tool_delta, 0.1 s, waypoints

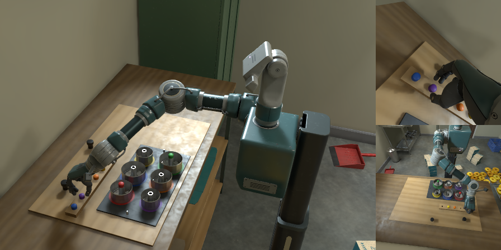R -344 1084 1088, 1 100 0, -97 1 25, 31, tips 15 23 124, 24 69 126, 6 70 125, -10 40 66, -22 39 59. Base. Camera 1135, 2 58 82, 100 -4 0

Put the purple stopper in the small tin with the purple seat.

R500500512500500500488t500505500i500492500m500493500r500500500l500500499 B500500500
